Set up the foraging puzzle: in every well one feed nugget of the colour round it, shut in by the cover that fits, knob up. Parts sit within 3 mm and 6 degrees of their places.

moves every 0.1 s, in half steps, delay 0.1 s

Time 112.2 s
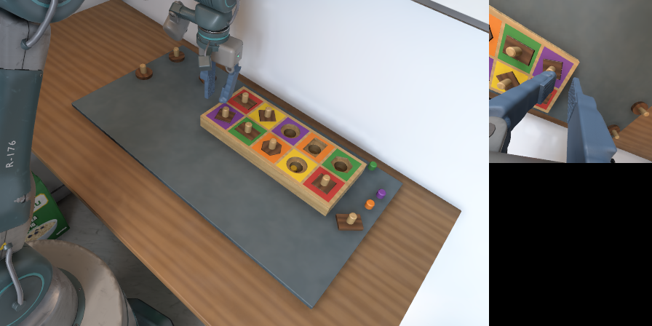C551 R489639419499600500411499546026e447537344

R416498563500504500500
R418498564
R418498563501502502500
R416498564501502502500
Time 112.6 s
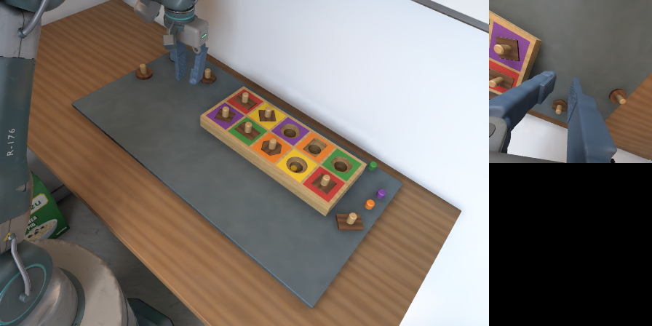C551 R471639434500600500412500548026e441540352

R417498564
R419502564500502500500
R420510561501504502500
R424522557503504501500
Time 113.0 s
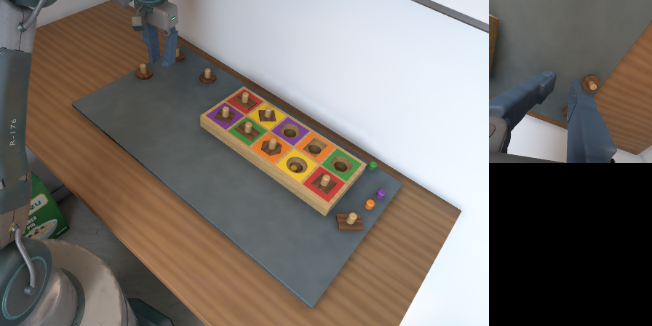C551 R453640448500600499413500550026e435546362

R447536540
R472544519
R491528505501502502500
R497506499
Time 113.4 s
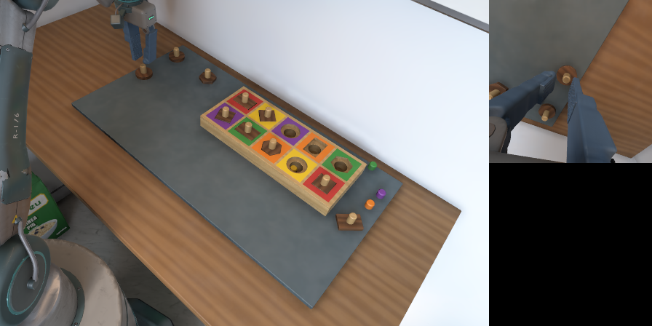C551 R443648456500600499414500551026e432551368

hold
hold
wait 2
R502498496
R504498495
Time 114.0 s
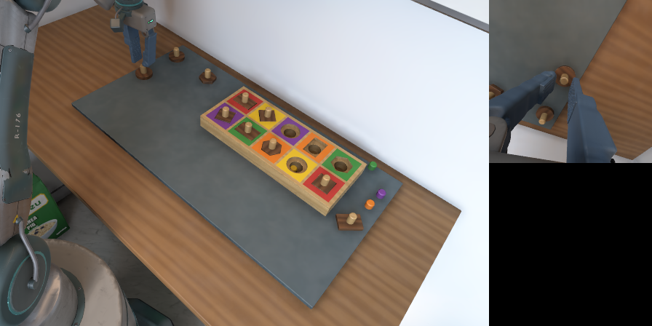C551 R443648456499600500414500552026e432551368

hold
hold
hold
R502518496
R502536496
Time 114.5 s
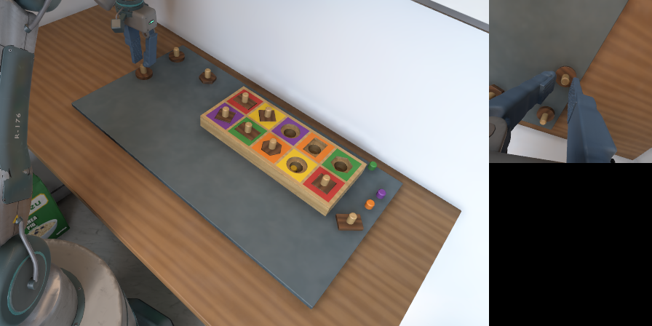C551 R443649456499600500414500552026e432551368

R502534496
R503516498
R502506496
hold
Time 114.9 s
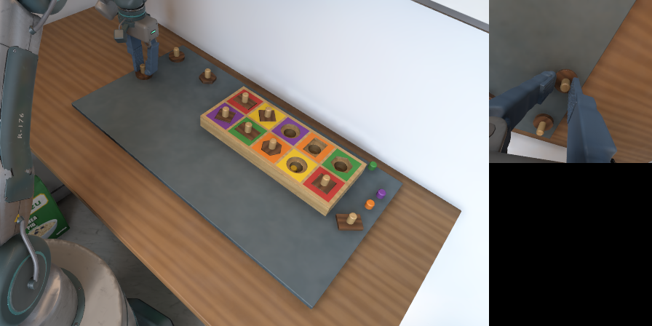C551 R444655456499600500414500552026e433553369

hold
R501496497500500500486
hold
hold
hold
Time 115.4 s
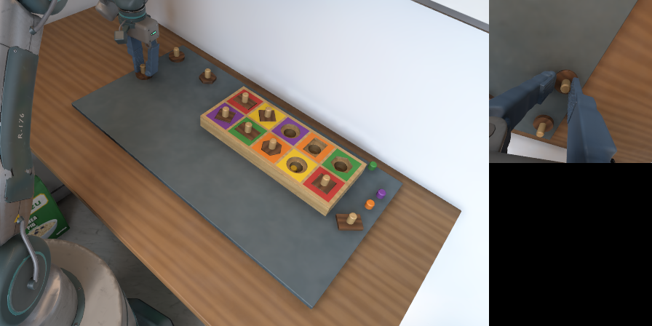C551 R444656456499600499414500552018e433553370

R501494497
R501476497
R501460497
R501466497
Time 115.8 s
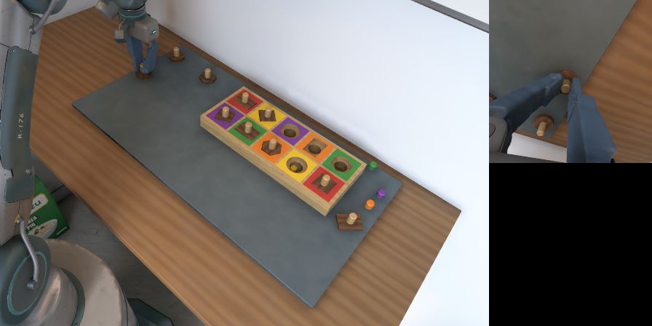C551 R444653456499600499414500552015e432552368

hold
hold
hold
R504472476
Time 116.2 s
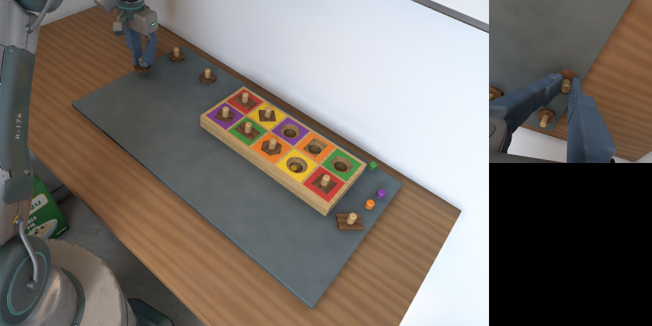C551 R444650456499600499414500552015e432551368

R510450452
R516450422
R524470404
R530484395
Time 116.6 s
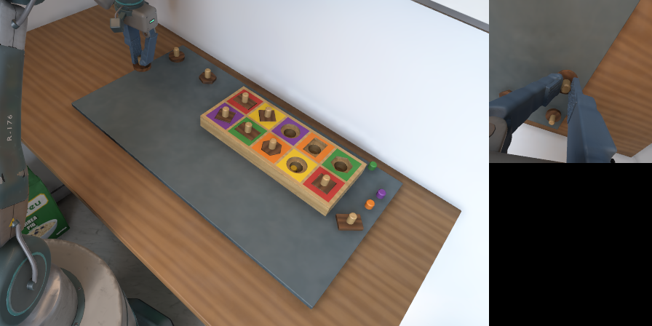C551 R446642443499600500414499552015e433540355

R534490395500500500500
R541494398
R546496399
R553498402
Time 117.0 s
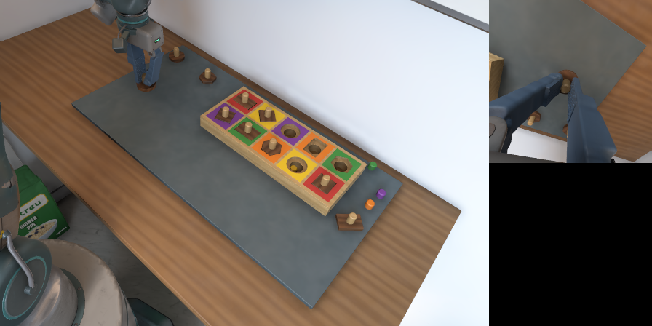C551 R454641421499600501414499552015e434531338

R559498405
R568498412
R574498417
R580498423
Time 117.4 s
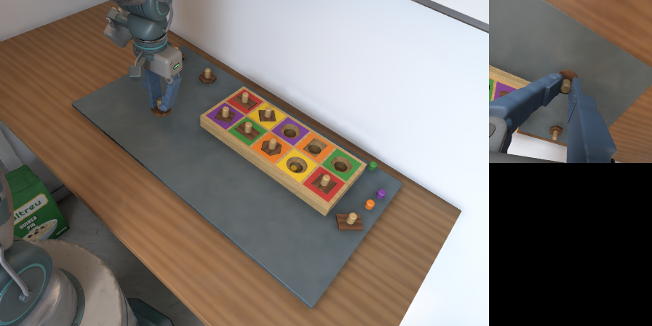C551 R468641402499600501414498552015e436527326

R584498430
R591498437
R595498444
R600498453
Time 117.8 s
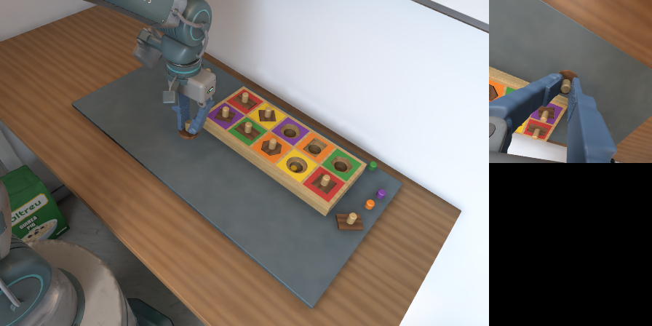C551 R484641389499600501414498552015e439527322

R604498459
R606498466500500500500
R607498472
R609498479
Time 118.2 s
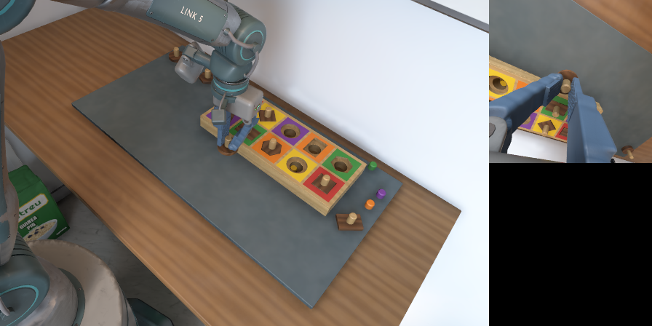C551 R506641379498600501414498552015e448529322

R609500486
R610502491
R605504494
R578516496
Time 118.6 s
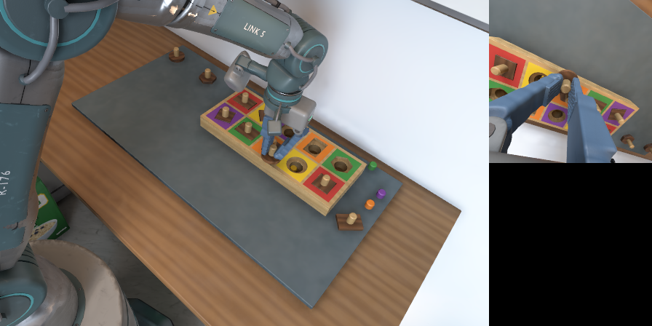C551 R532642376497600501414497552015e466537327

R548526498
R522518501
hold
hold
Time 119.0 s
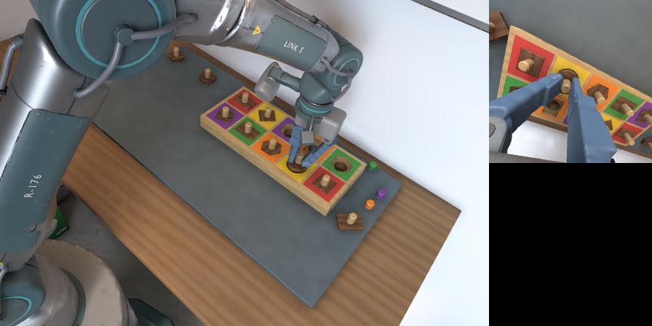C551 R542646375498600501414498552015e471540329

hold
hold
hold
R497498502
R495498503
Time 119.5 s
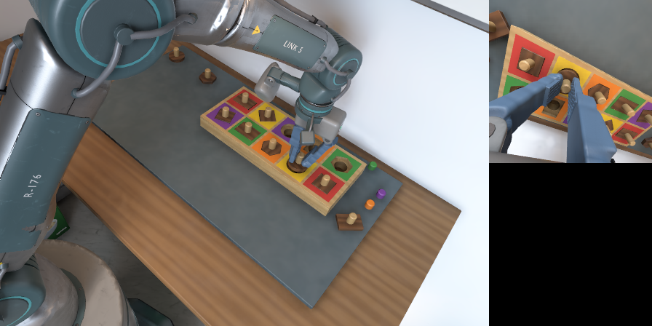C551 R542646376498600501414498552015e471540329

hold
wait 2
R498498497
R498500497
R496504498
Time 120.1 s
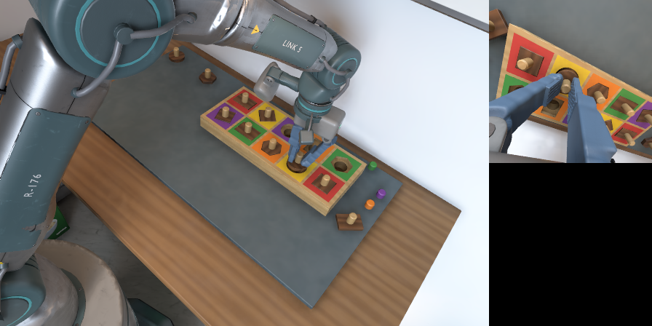C551 R541646376498600501414498552015e471540329

R496508498
R497506499
hold
hold
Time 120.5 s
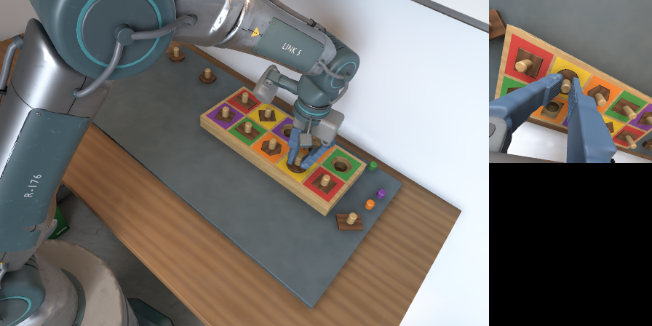C551 R541647375499600501414498552015e471540329

R497494499498500501500
R497490499496500500500
R497490499496500500500
hold
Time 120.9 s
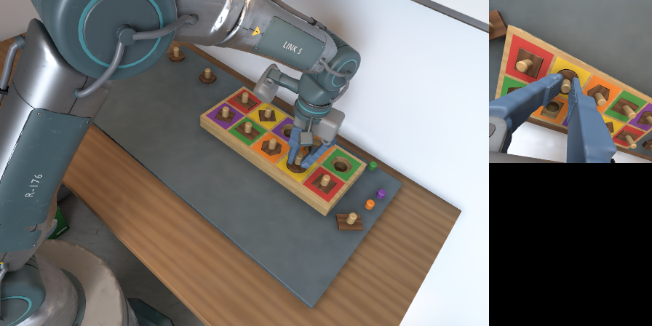C551 R541647375498600499414499552015e471540329

hold
hold
R497496499503500501500
R497498499504500500500
R498502497
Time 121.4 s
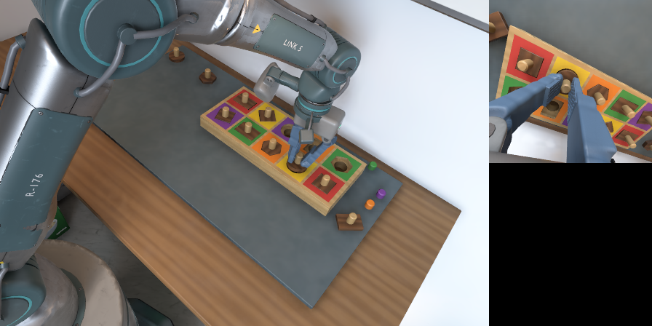C551 R541646376498600499414498552015e471540329

R498506497
R497504499
hold
R497498499
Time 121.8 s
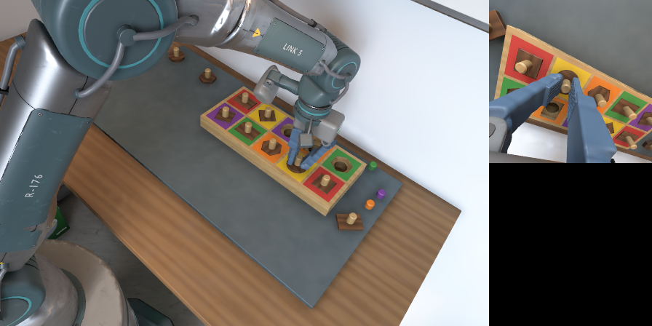C551 R541648375498600500414498552015e472540329

hold
hold
R497500499
R497504499500500500511
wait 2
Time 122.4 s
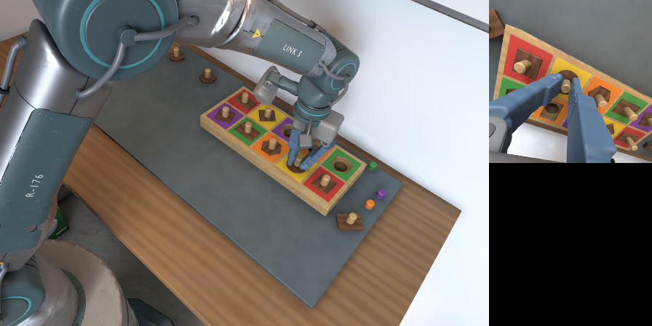C551 R541648375498600500414498552015e472541329

hold
hold
hold
R499464503504500500500
R506436506507500500500
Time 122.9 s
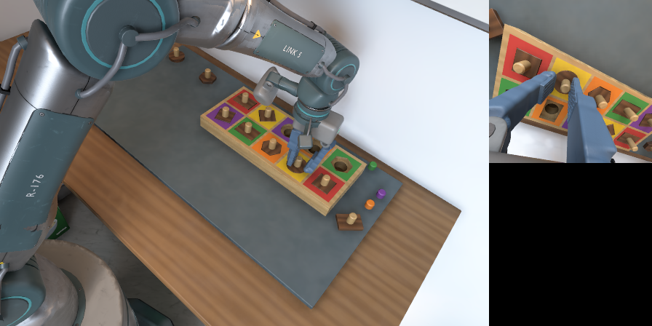C551 R541648375498600501414498552026e471540328

R541436512514502500500
R578460519520502502500
R600482521521502503500
R605494522521502502500
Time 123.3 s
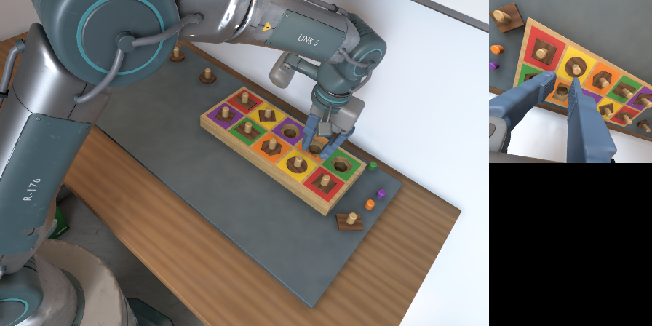C551 R553637379497599512415491552026e479544327

R605500522523504501500
R604504521523504500500
R600516521523504499500
R592532520523504499500
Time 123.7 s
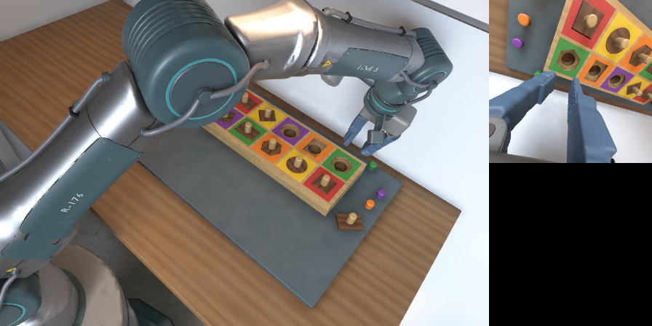C551 R576637383495596528416481551026e496560328

R563546514521502499500
R534548508518502498500
R512530505511502497500
hold
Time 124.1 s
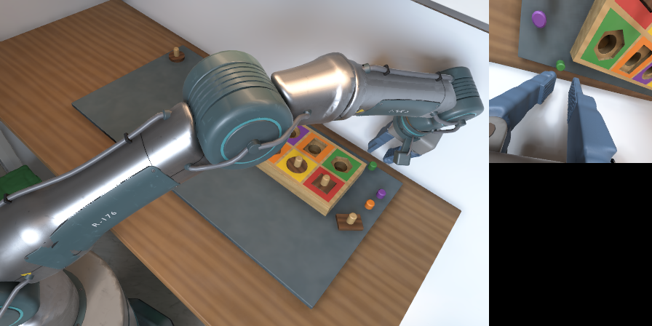C551 R588647386495591541417474549026e504570327

hold
hold
R498522499
R500544497
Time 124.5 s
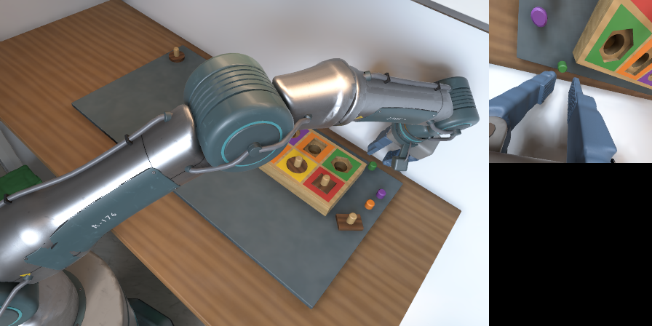C551 R589648387496591542417474549026e504570327

R500542497
R500522497
R498506499
hold
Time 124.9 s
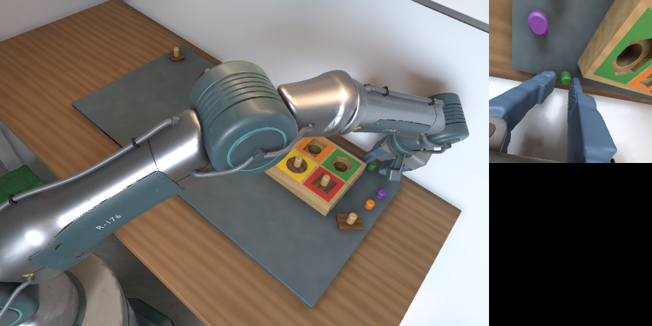C551 R589656386496591542417474549026e505573327

hold
R496496499500500500491
hold
hold
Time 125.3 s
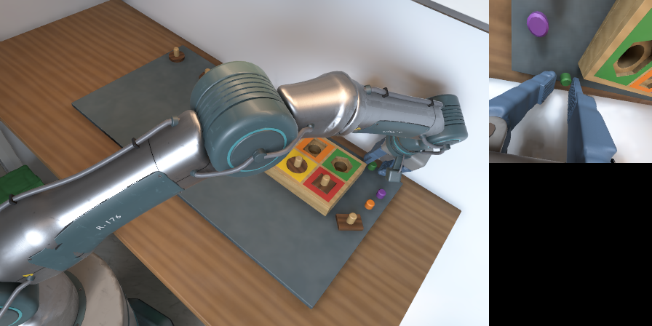C551 R589656386496591542417474549017e505573327

hold
R497484500
R497464500
R498460499
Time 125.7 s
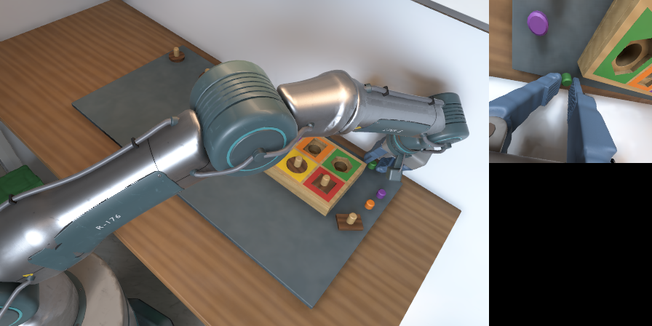C551 R589654386496591542417474549017e505572327

R498478499
hold
hold
hold
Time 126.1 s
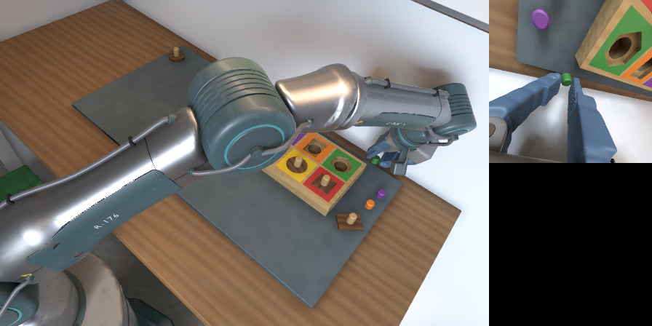C551 R589650386496591542417474549017e504571327

hold
R487474497498506499500
R474454491500512497500
R446452484500514497500
R426470477498514499500
